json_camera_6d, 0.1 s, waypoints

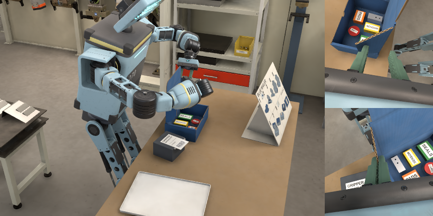R 66 -10 1868, -57 37 73, 61 -41 68, 2. L 123 -154 2118, -22 95 -21, -95 -16 27, 42. Base. Camera 1148, 0 -86 -51
{"right": {"position": [0.066, -0.010, 1.868], "rotation": [-0.551, -0.835, -0.008, 0.605, -0.407, 0.684], "gripper": 0.002}, "left": {"position": [0.123, -0.154, 2.118], "rotation": [-0.225, -0.263, -0.938, -0.949, -0.160, 0.272], "gripper": 0.042}, "base": [0.000, 0.000, 0.000]}

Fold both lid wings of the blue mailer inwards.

{"right": {"position": [0.065, -0.010, 1.868], "rotation": [-0.553, -0.833, -0.002, 0.608, -0.406, 0.682], "gripper": 0.002}, "left": {"position": [0.122, -0.146, 2.105], "rotation": [-0.261, -0.269, -0.927, -0.932, -0.180, 0.315], "gripper": 0.050}, "base": [0.000, 0.000, -0.001]}
